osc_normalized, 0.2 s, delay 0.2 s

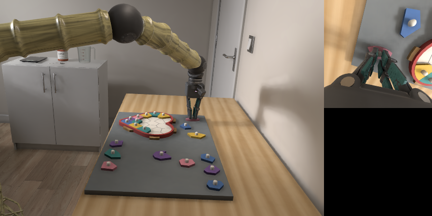R 982 -220 844, 0 0 -100, -88 48 0, 12. Base. Camera 163 -1203 1310, 52 79 -33, 84 -54 4

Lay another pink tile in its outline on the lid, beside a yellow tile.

[-0.028, 0.006, 0.084, 0.000, 0.000, 0.070, 1.00, 0.000, 0.000, 0.000]
